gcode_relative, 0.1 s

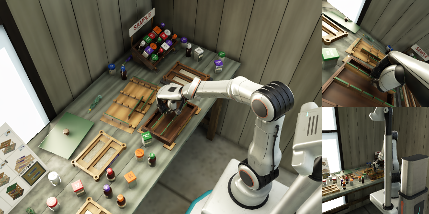R 569 -146 67, 7 -3 -100, 100 -6 8, 0, tips 21 56 176, 34 74 178, 9 75 177, -14 61 79, -31 59 72. Base. Camera 60 653 1288, 35 -52 -78, -83 -55 -1

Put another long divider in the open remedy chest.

G91 G1 X0.1 Y-0.1 Z-2.5
